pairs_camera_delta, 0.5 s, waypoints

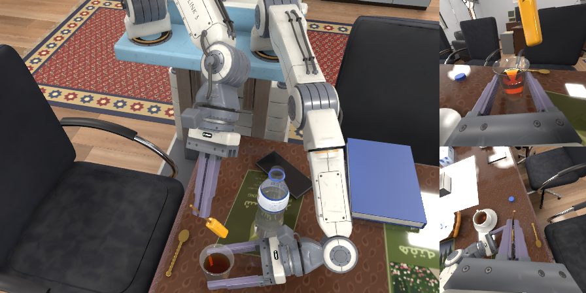R -31 107 626, -17 98 9, -83 -19 52, 3. L -12 244 735, -98 17 13, -3 -72 69, 57. Camera 1501, 0 -69 -72

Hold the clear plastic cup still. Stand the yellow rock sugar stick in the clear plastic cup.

R: position x=+19 y=+34 z=-26 rotation rx=+1.3 ry=-22.5 rz=-2.1 grip=-3 | L: position x=+0 y=+0 z=+0 rotation rx=+0.0 ry=+0.0 rz=+0.1 grip=-1
